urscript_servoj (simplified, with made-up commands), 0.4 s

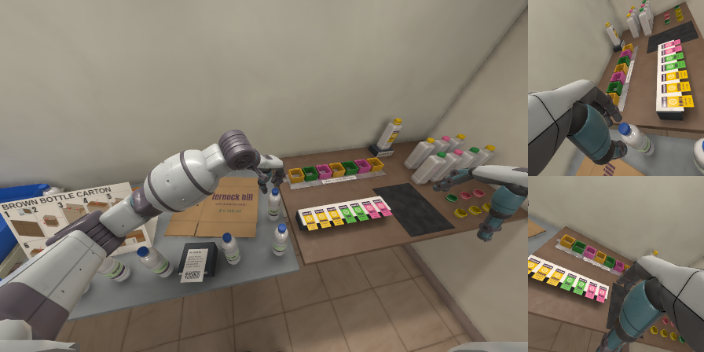R joints 22 138 -46 137 52 -7 70, 391 -505 1152, 0 0 -100, 100 0 0, 119, tips 21 -14 152, 30 130 154, 6 130 155. L joints 58 33 -55 119 46 -78 23, 582 -24 1020, 0 0 -100, -71 70 0, 40, tips 21 -28 154, 34 -88 155, 9 -89 155. Torso joints 550. Base. Head 0 46. Camera 134 0 1531, 70 0 -72, 0 -100 0
right: servoj([0.3922, 2.4171, -0.8040, 2.3929, 0.9038, -0.1274, 1.2207])
right: rq_move(0)
right: set_thumb([0.021, -0.014, 0.152])
right: set_index([0.030, 0.130, 0.154])
right: set_middle([0.006, 0.130, 0.155])
left: servoj([1.0054, 0.5810, -0.9568, 2.0850, 0.8056, -1.3599, 0.4071])
left: rq_move(169)
left: set_thumb([0.021, -0.028, 0.154])
left: set_index([0.034, -0.088, 0.155])
left: set_middle([0.009, -0.089, 0.155])
set_torso([0.550])
set_base([0.000, 0.000, 0.0000])
set_head([0.0017, 0.7984])

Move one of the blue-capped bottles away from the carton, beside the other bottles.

right: servoj([0.3918, 2.4167, -0.8044, 2.3921, 0.9039, -0.1257, 1.2206])
left: servoj([1.0162, 0.5482, -0.9671, 2.0517, 0.7859, -1.3647, 0.4125])
left: rq_move(162)
left: set_thumb([0.021, -0.026, 0.153])
left: set_index([0.033, -0.089, 0.155])
left: set_middle([0.009, -0.090, 0.154])
set_base([0.000, 0.000, 0.0001])
